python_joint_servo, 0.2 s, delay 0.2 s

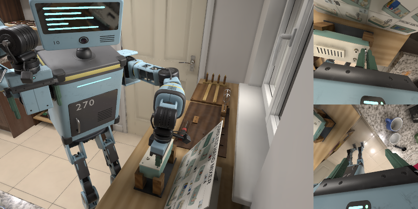R joints 11 138 34 112 143 -90 39, 328 -281 417, 0 0 -100, 0 -100 0, 110. L joints 112 5 -96 58 -76 90 80, 560 20 166, -8 -4 -100, 48 -88 0, 7. Torso joints 483. Base. Camera 990 -383 760, -64 58 -50, 66 75 2
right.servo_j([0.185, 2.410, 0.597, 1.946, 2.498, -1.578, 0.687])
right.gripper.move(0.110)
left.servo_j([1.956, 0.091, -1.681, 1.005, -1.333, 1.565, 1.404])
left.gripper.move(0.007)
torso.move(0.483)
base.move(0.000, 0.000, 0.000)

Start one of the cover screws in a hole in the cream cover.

right.servo_j([0.184, 2.411, 0.597, 1.945, 2.498, -1.578, 0.686])
left.servo_j([1.935, 0.093, -1.689, 1.008, -1.346, 1.544, 1.403])
left.gripper.move(0.000)
